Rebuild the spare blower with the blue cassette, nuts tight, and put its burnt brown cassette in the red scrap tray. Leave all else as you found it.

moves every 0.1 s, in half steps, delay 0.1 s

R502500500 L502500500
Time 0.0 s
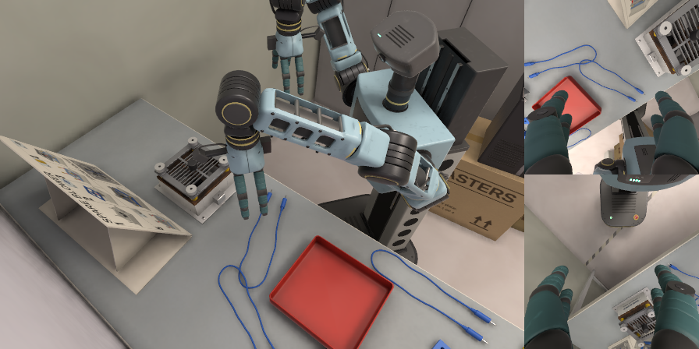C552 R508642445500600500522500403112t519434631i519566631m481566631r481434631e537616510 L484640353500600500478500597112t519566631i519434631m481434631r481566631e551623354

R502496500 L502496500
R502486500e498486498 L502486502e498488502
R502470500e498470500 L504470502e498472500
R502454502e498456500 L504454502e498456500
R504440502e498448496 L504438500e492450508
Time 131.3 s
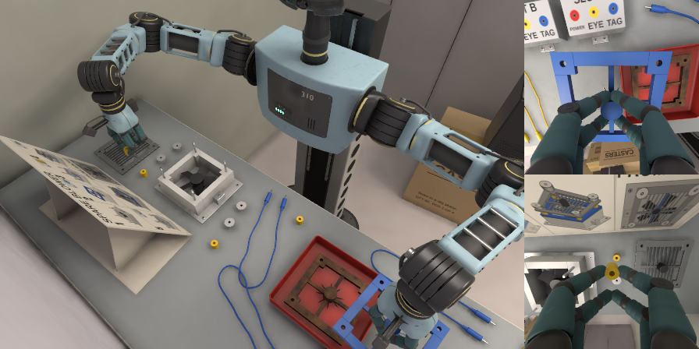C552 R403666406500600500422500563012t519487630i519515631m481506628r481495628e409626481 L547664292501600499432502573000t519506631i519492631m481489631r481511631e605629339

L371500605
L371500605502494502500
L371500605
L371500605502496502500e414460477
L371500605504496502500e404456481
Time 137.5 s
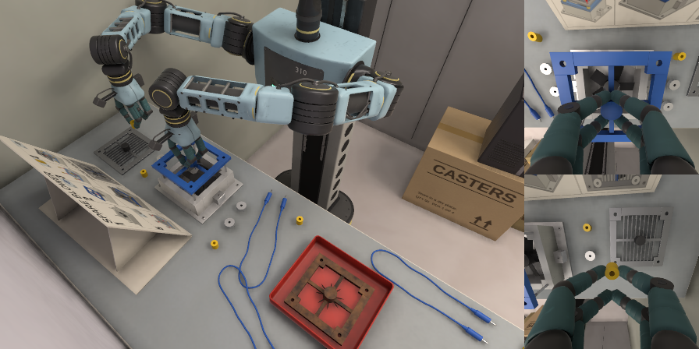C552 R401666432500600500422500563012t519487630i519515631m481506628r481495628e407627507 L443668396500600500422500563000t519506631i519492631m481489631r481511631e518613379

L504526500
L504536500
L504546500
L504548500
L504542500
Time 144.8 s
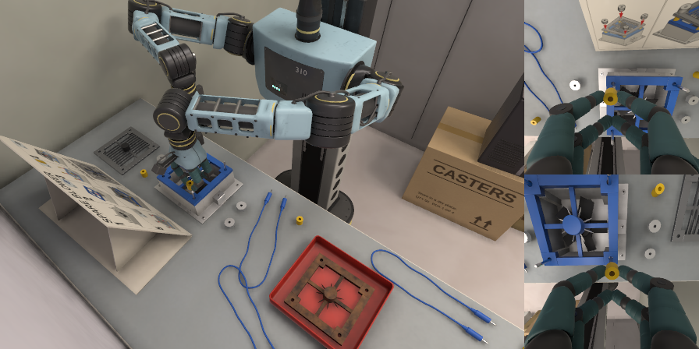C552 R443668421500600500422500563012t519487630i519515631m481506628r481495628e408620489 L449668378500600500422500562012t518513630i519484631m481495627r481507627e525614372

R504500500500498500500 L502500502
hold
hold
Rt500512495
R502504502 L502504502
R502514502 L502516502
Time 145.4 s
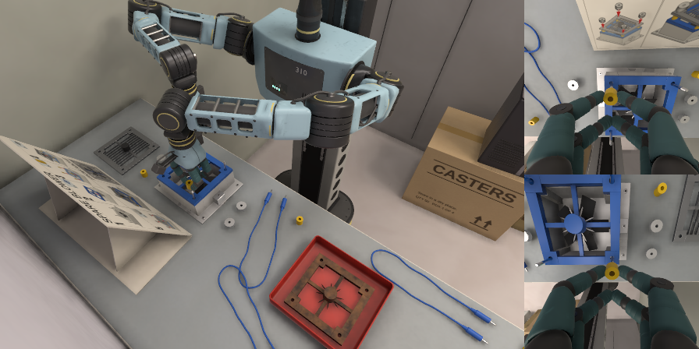C552 R444668421500600500422500562012t519487630i519515631m481506628r481495628e408620489 L448668379500600500422500562012t518513630i519484631m481495627r481507627e525614372

R502520502 L502522502
R502522502 L502524502
R502524502 L502526500
R502530502 L504530500
R502536500 L504536500
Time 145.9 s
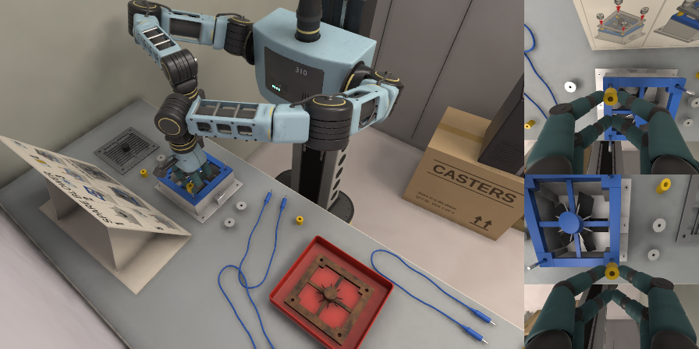C552 R444672422500600500422500562012t519487630i519515631m481506628r481495628e408621489 L448672379500600500422500562012t518513630i519484631m481495627r481507627e525616371

R502540500 L502540502
R502536500 L502536502t500489496i500521491
R504526502 L502528502
R502516502 L504516500
hold
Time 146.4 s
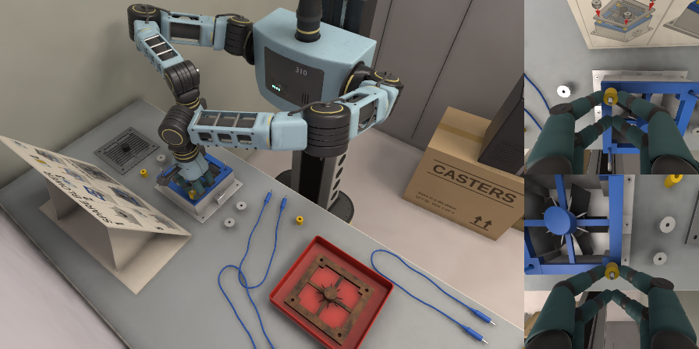C552 R444679422500600500422500562012t519487630i519515631m481506628r481495628e407624488 L448679379500600500422500562012t518513630i519485631m481495627r481507627e524619370

hold
hold
hold
Rt500506498i500490497m500495498r500505498 L502498502t500494498i500511496m500505498r500495498
R504496500t500501500i500501500m500501500r500501500 L502494502t500499500i500499500m500499500r500499500
R504488500t500498500i500502500m500502500r500498500 L502486502t500502500i500498500m500498500r500502500
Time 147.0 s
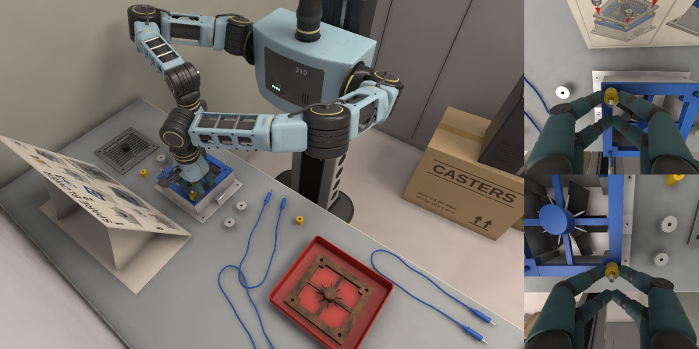C552 R444680422500600500422500562012t519487630i519515631m481506628r481494628e407625489 L448680379500600500422500562012t518514631i519485631m481495627r481507627e524619370

R502480500t500496500i500504500m500504500r500496500 L504472500t500504500i500496500m500496500r500504500
R500462500t500489500i500509500m500512501r500486501 L512452500t500511499i500490499m500487501r500512501
R496448500t500476500i500523500m500525503r500473503 L528434496t500523500i500478500m500474503r500525503e524464498
R474440494t500480501i500518500m500525503r500474503 L566432491t500519500i500482500m500474503r500525503
R448442489t500487500m500519502e504482510 L606442485i500488500r500519502
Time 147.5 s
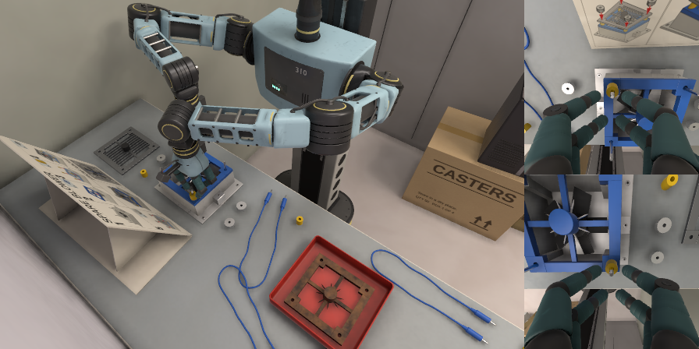C552 R443675421500600500422500562033t519476631i519525631m481517629r481483630e407623489 L449674379500600500422500562034t518525631i519475631m481483629r481517629e526616370

R424454481r500490500 L638462480m500489501r500510501
R410468477i500501500m500505500 L654480478r500505500
R402482475 L658492478
R396492475 L660498480
R396506477r500499500 L660500480
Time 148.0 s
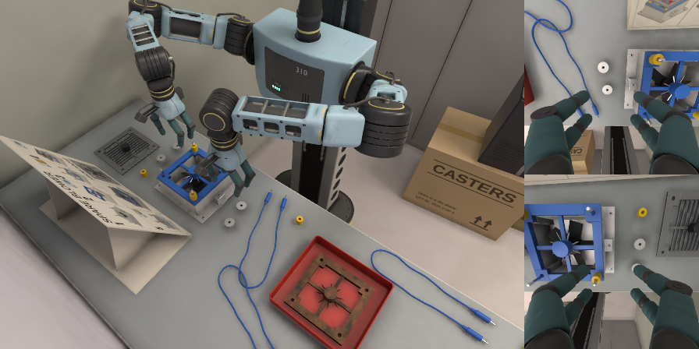C552 R429666418501600500422501562058t519463631i519537631m481536631r481464631e408622491 L474666375498600499422499562058t518537631i519463631m481464631r481536631e550610361

R400520477m500501500 L658506480502500496500e650524490
R412542481 L654522480e648536500
R426562483 L646542482
R446580489 L622572487
R462586492 L592592491
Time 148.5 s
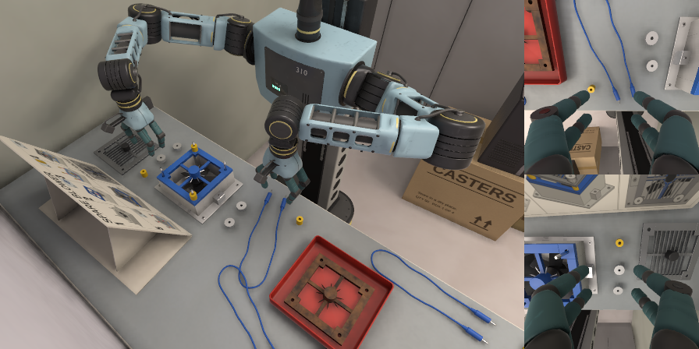C552 R409671413501600500422501562058t519463631i519537631m481537631r481463631e407625489 L505669371499600500422499562058t518537631i519463631m481463631r481537631e582616359

R478580496 L558596495
R490566500 L532584500
R496542502 L514556502
hold
hold
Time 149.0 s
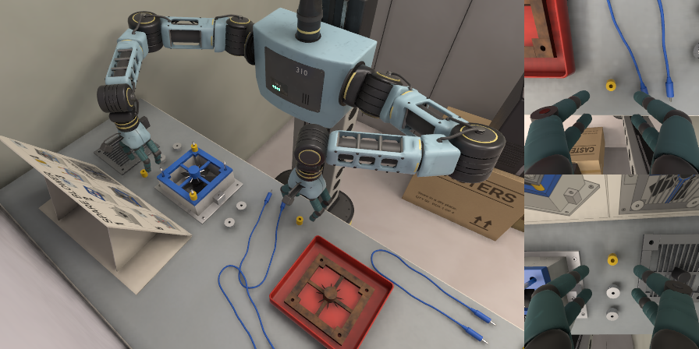C552 R404686412500600500422500562058t519463631i519537631m481537631r481463631e406630488 L518686369500600500422500562058t518537631i519463631m481463631r481537631e594627360

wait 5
L500500502
hold
hold
R500516502t500512500i500488500m500488500r500512500e500500498 L500516500t500488500i500512500m500512500r500488500
R498532504e500502498 L500532500
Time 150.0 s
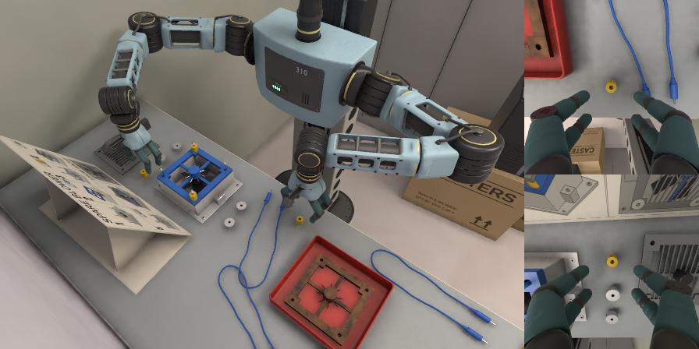C552 R404687412500600500422500562058t519463631i519537631m481537631r481463631e406631489 L518687369500600500422500562058t518537631i519463631m481463631r481537631e593627360

R498546504t500512500i500488500m500488500r500512500e500508498 L500544500t500488500i500512500m500512500r500488500
R500548502t500512500i500487500m500488500r500512500e498516496 L500546500t500488500i500512500m500513499r500488500e494508496
R500540502t500512500i500487500m500488500r500512500 L500538502t500488500i500512500m500513499r500488500
R502530502i500491500 L502528502t500489500i500512500m500512500r500488500
Rt500504499i500493498m500493498r500507498 L502516502t500497499i500506498m500507498r500494498
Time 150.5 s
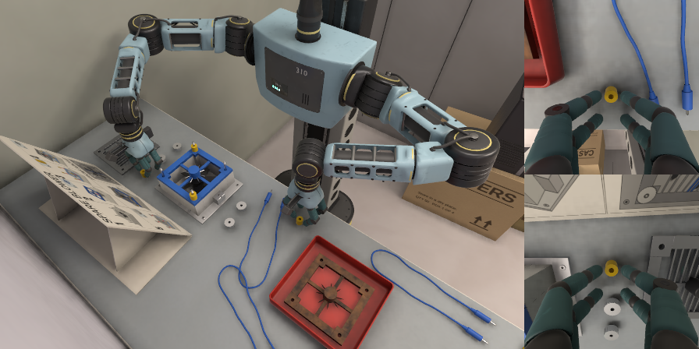C552 R404695412500600500422500562020t519482631i519518632m481519631r481481631e406632488 L517696369500600500422500562020t518517631i519481631m481482631r481519631e592629359

Rt500504500i500496500m500495500r500505500 Lt500497500i500504500m500503500r500496500
Rt500504499i500493498m500494498r500505498 Lt500496499i500506498m500504498r500495498
Rt500509497i500487495m500489496r500511496 Lt500491497i500513496m500511496r500489496
Rt500512494i500480491m500483492r500517492 Lt500487494i500519491m500517492r500483492
hold
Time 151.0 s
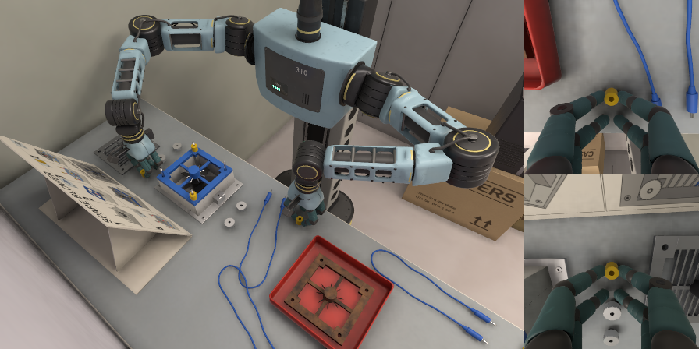C552 R404697412500600500422500562012t519486631i519514631m481508629r481491629e406633488 L517697369500600500422500562012t518514631i519485631m481492629r481508629e592629359

Rt500513495i500480491r500511495 Lt500488495i500520491
hold
Rt500512496
hold
R500498502 L500496502
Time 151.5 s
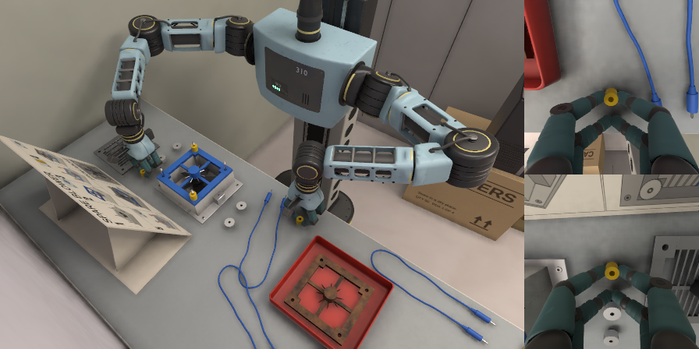C552 R404697412500600500422500562011t519487630i519514631m481506628r481494628e406633488 L517697369500600500422500562011t518513630i519486631m481494627r481506627e592629359

R500492502 L500488502
R500482502 L500470502
R502468500 L502448502
R502450502 L498420504
R502432502 L490394508
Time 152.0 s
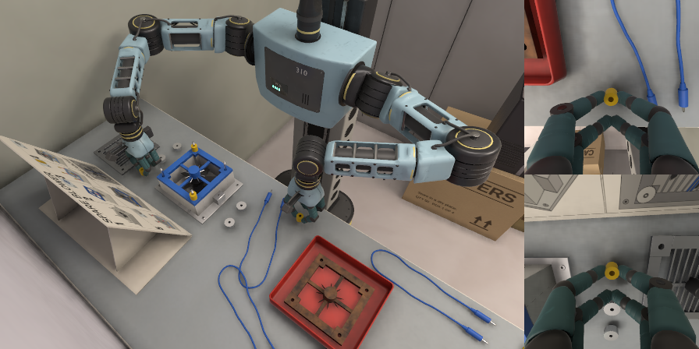C552 R404694412500600500422500562011t519487631i519514631m481506628r481494628e406633489 L517692369500600500422500562011t518513630i519486631m481494627r481506627e593628359

R504420500 L472382520e470448500
R506414498 L450382537e442434497
R510414496 L427402553e412426495
R516414492 L405428567
R528420484 L391456575
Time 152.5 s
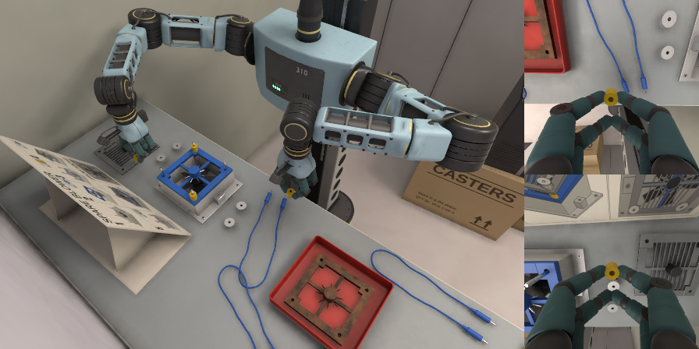C552 R405678412500600500422500562011t519487631i519514631m481506628r481494628e406628488 L509670375500600500422500562011t518513630i519486631m481494627r481506627e586618359

R542432474 L383478581
R556448465 L379492585e356460518
R568470459 L379498585e356468528
R570486457 L383502585e364476535
R570498457 L389504579
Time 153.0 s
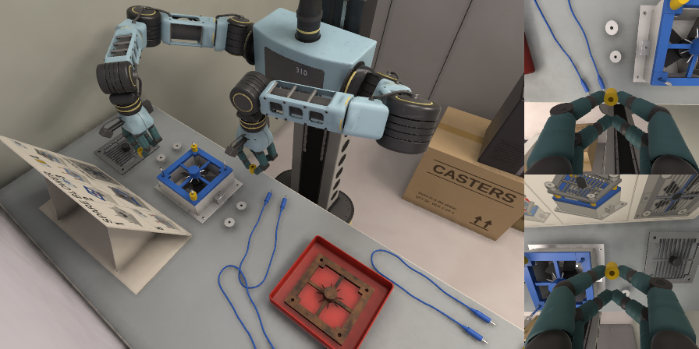C552 R414666405500600500422500562011t519487631i519514631m481506628r481494628e409622482 L485666390502600500422501562011t518513630i519486631m481494627r481506627e558608361

R560504463 L405508569
R548510471 L425512555
R534510482 L448512539
R520506490 L472508522
hold
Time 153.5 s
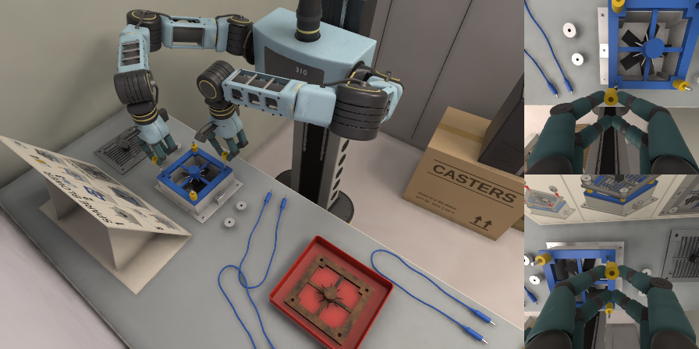C552 R424668399500600500422500562011t519487631i519514631m481506628r481494628e411621474 L468668402501600500422501562011t518513630i519486631m481494627r481506627e537606368

hold
hold
L502498500500500502500
R502500502 L502500500
R504510500 L502510500
R504518498 L502520500
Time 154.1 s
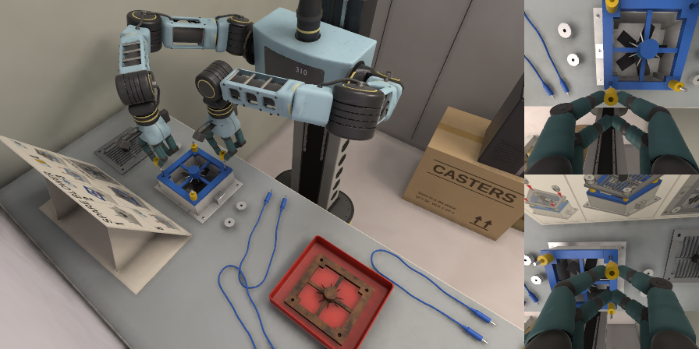C552 R424668398500600500422500562011t519487631i519514631m481506628r481494628e411621473 L467668403500600500422500562011t518513630i519486631m481494627r481506627e536606369

R504522498 L502524500
R502522498 L502524500
R502526500 L502528500
R502532502e498508500 L502532500
R502538502e498510500 L502538500
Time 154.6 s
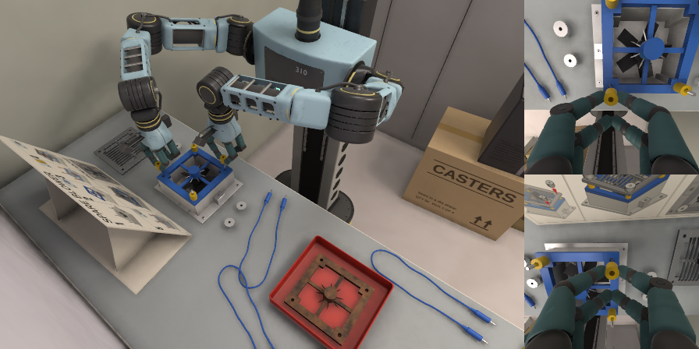C552 R425672398500600500422500562011t519487631i519514631m481506628r481494628e411623473 L467673403500600500422500562011t518513630i519486631m481494627r481506627e535608368

R502540502 L502538502
R502532500 L502532502
R502522500 L502524500
hold
R502504502
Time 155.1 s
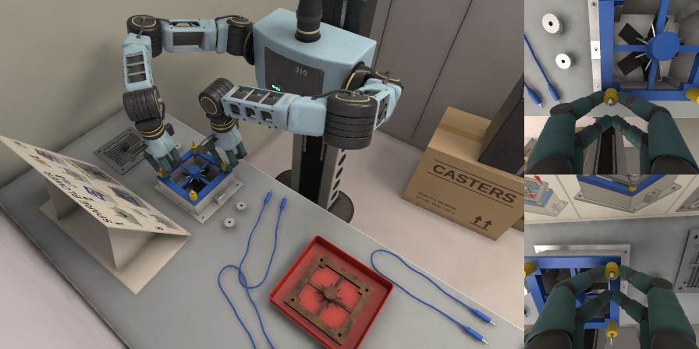C552 R425679398500600500422500562011t519487631i519514631m481506628r481494628e410625473 L467680403500600500422500562011t518513630i519486631m481494627r481506627e534611367

hold
hold
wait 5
Rt500506498i500489496m500495498r500505498 L504498500t500494498i500510496m500505498r500495498
R502494500t500499500i500499500m500499500r500499500 L504496500t500499500i500500499m500499500r500499500
R504486500t500498500i500502500m500502500r500498500 L502488500t500502500i500498500m500498500r500502500
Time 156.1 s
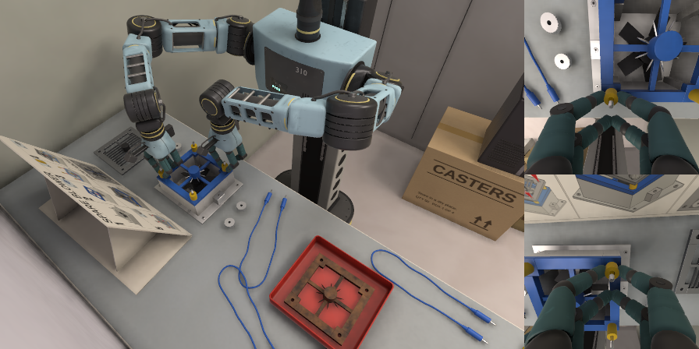C552 R425680398500600500422500562011t519487631i519514631m481506628r481494628e410625473 L467680403500600500422500562011t518513630i519485631m481494627r481506627e534611367

R502472502t500496500i500504500m500504500r500496500 L502480502t500504500i500496500m500496500r500504500
R496452508t500490500i500511500m500513501r500488501 L502462500t500507500i500494500m500491501r500509501
R484434518500502500500t500480500i500521500m500523503r500477503 L504448494t500508500i500494500m500489502r500511502e512478506
R458434544t500484500i500516500m500522503r500478503 L510440472t500505500i500496500m500489502r500511502
R431444573m500517502r500483502 L517440446i500499500m500492502r500508502
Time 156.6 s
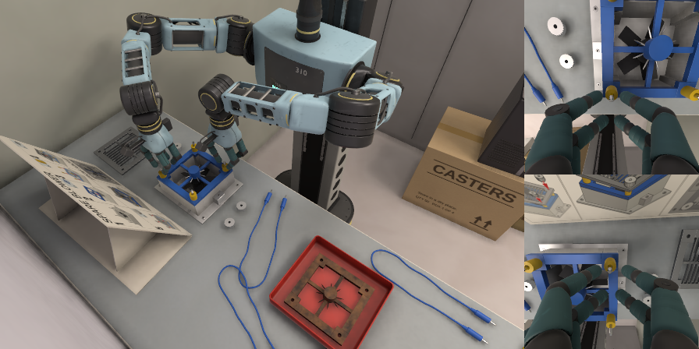C552 R424674399500600500422500563032t519476631i519524632m481516629r481484629e410623474 L467675402500600500422500562024t518520631i519479631m481486629r481513629e535609368

R407464595 L523452422t500500501
R397478603m500505500 L527468406r500503501
R393492607e487516596 L529486398
R391500609e493516594 L529498394
R393516607r500499500 L529510394
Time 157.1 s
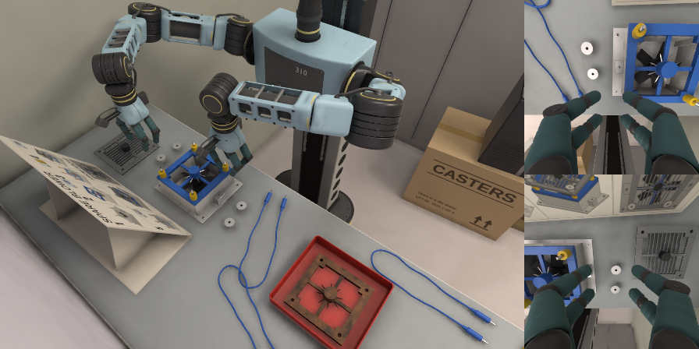C552 R406666416500600499422501563052t519466631i519534631m481533631r481467631e407624492 L471666387499600501422499562028t518522631i519478631m481479631r481521631e545608364

R397534603 L529524398
R415564589 L525542412
R433584569 L521556430
R459590546 L515560454
R478580526 L510554474
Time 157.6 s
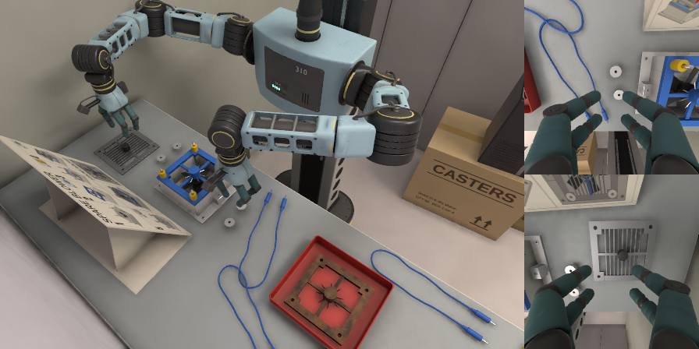C552 R386674435501600500422501563052t519466631i519534631m481534631r481466631e407630508 L476672368500600501422499562027t518522631i519478631m481479631r481521631e552614359

R492552512 L506538488
R500526504
R502508502
hold
hold
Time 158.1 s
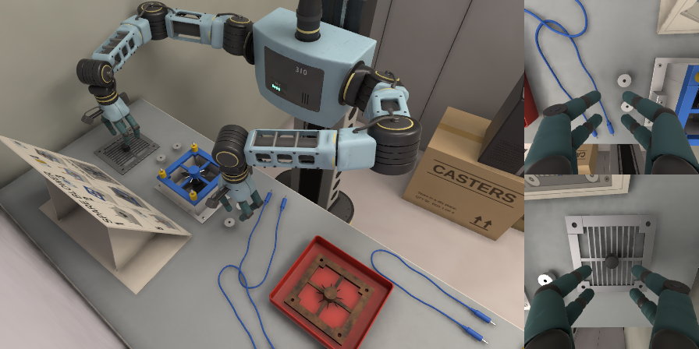C552 R383685438500600500422500563052t519466631i519534631m481534631r481466631e407633511 L477679364500600500422500562027t518522631i519478631m481479631r481521631e553617357

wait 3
R504498500
hold
hold
R504514500t500505500i500495500m500495500r500505500
R504530502
R504544502i500495500m500495500r500505500
R502546502t500505500i500495500m500495500r500505500
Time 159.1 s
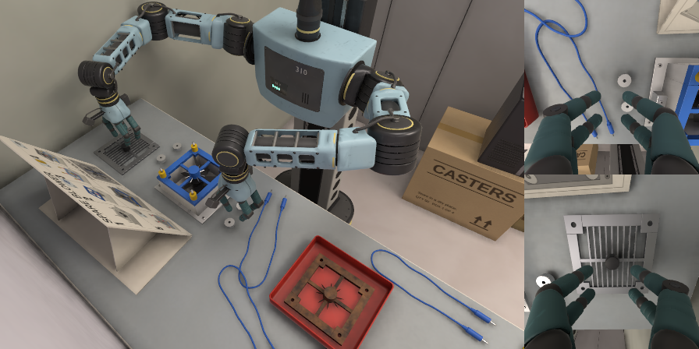C552 R384687438500600500422500563046t519469631i519532631m481531631r481469631e407634511 L477679364500600500422500562027t518522631i519478631m481479631r481521631e553617357

R502538502t500505500i500494500m500495500r500505500
R502528500t500505500m500495500r500505500
Rt500505500i500494500m500495500r500505500
R504506500t500505500i500494500m500495500r500505500
Rt500505500i500494500m500495500r500505500
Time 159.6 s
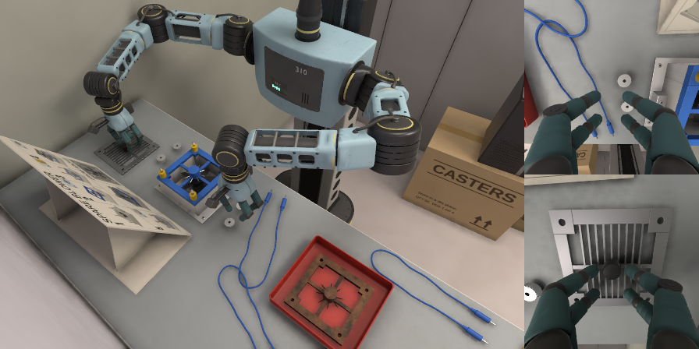C552 R383695438500600500422500563033t519476631i519525631m481525631r481476631e407636511 L477679364500600500422500562027t518522631i519478631m481479631r481521631e553617357

Rt500505500i500494500m500495500r500505500
Rt500505500i500494500m500495500r500505500
Rt500505500i500499500m500495500r500505500
Rt499500500m500495500r500505500
Rm500495500r500505500
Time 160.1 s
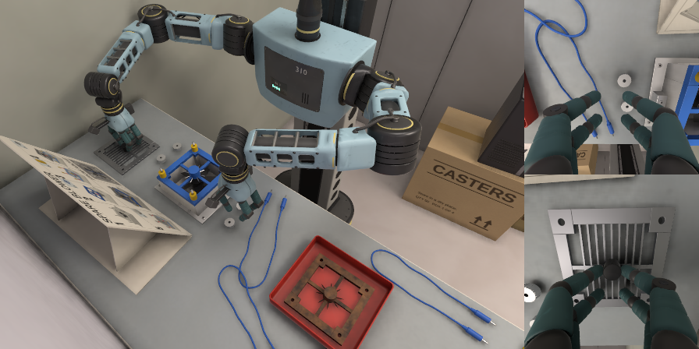C552 R384695438500600500422500563021t519482631i519519632m481518631r481482631e407636511 L477679364500600500422500562027t518522631i519478631m481479631r481521631e553617357

Rt500499500i500499499m500495500r500505500
Rm500495500r500505500
Rm500495500r500505500
Rm500495500r500505500
Rm500495500r500505500
